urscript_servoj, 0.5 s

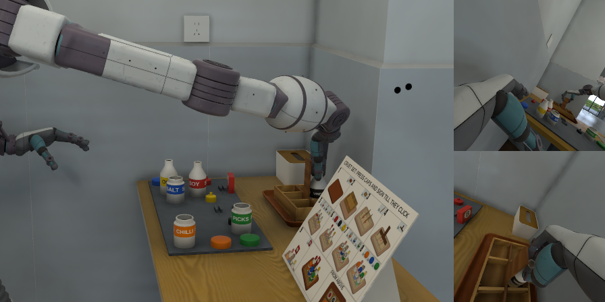R joints 82 47 -76 50 111 -48 -50, 877 -465 119, 3 3 -100, 79 61 5, 18, tips 21 38 153, 34 75 154, 9 78 154. L joints -27 29 -4 134 80 -11 0, 372 115 139, 35 -85 -38, -92 -25 -29, 119, tips 21 14 152, 30 -130 154, 6 -130 154. Torso joints 531. Base. Camera -662 -1641 672, 68 69 -25, 72 -69 2
servoj([1.4384, 0.8259, -1.3330, 0.8750, 1.9330, -0.8370, -0.8723]) # right
rq_move(217) # right
set_thumb([0.021, 0.038, 0.153]) # right
set_index([0.034, 0.075, 0.154]) # right
set_middle([0.009, 0.078, 0.154]) # right
servoj([-0.4687, 0.5142, -0.0721, 2.3410, 1.4019, -0.1865, -0.0075]) # left
rq_move(0) # left
set_thumb([0.021, 0.014, 0.152]) # left
set_index([0.030, -0.130, 0.154]) # left
set_middle([0.006, -0.130, 0.154]) # left
set_torso([0.531])
set_base([0.000, 0.000, 0.0000])

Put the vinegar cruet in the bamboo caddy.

servoj([1.5520, 0.9100, -1.3703, 1.0425, 1.8706, -0.8900, -0.7080]) # right
rq_move(169) # right
set_thumb([0.021, 0.026, 0.153]) # right
set_index([0.034, 0.089, 0.154]) # right
set_middle([0.009, 0.090, 0.154]) # right
servoj([-0.4675, 0.5120, -0.0700, 2.3434, 1.3977, -0.1892, -0.0039]) # left
